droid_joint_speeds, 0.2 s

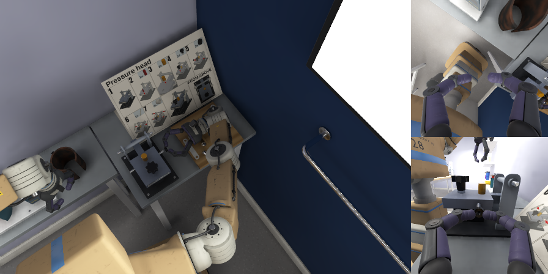R joints 67 34 -103 22 -15 112 132, 432 -275 902, -18 98 0, 98 18 0, 12, tips 0 -15 130, 0 13 131. L joints 126 3 -99 89 -84 34 -50, 367 75 1025, 0 0 -100, 70 -71 0, 27, tips 0 22 130, 0 -21 131. Torso joints 448. Base. Camera -68 -207 2080, 37 -17 -91, -42 -91 0

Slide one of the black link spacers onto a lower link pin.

[-0.05, 0.15, 0.16, 0.34, 0.25, -0.22, 0.27, 1.00, 0.000, 0.000, 0.000, 0.000, 0.000, 0.000, -0.01, 0.00, 0.00, 0.01, 0.01, -0.01, 0.01, 0.78, 0.000, 0.000, 0.000, 0.000, 0.000, 0.000, 0.004, 0.000, 0.000, 0.00]
